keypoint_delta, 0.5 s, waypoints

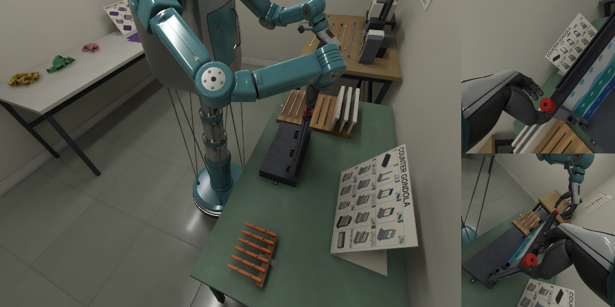R 249 441 610, 0 100 -1, 37 1 93, 38, tips 15 20 125, 24 73 125, 6 73 125. L 388 441 909, 0 100 1, -79 0 62, 38, tips 15 -20 125, 23 -73 125, 6 -74 126. Base. Camera 1600, -4 74 67, 100 5 0

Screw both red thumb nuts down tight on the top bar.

R499508497545501497460500506t500500500i500500500m500501500 L498511500491500444509500554t500501500i500500500m500500500 B500500500
